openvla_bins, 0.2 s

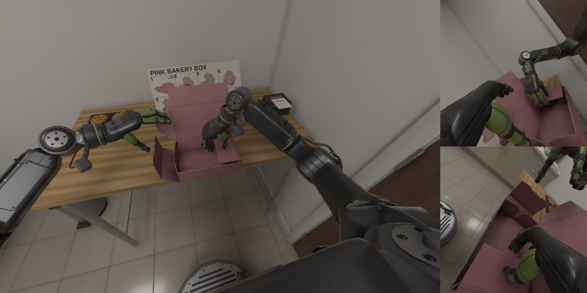R -14 3 641, 16 60 79, -98 15 8, 36, tips 15 17 124, 23 67 126, 6 68 126, -10 40 66, -21 39 60. L -202 -36 521, 54 24 81, -61 77 18, 96, tips 15 13 123, 21 -106 124, 4 -107 125, -12 -107 122, -28 -104 102. Base. Head -17 48. Camera 1422, 0 -67 -74

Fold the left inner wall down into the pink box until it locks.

128 128 128 128 128 128 96 128 128 128 128 128 128 128 128 128 128 128 128 128 128 128 119 134 133 140 148 120 255 128 128 128 128 128 128 128 128 128 128 128 128 128 128 128 128 128 128 128 128
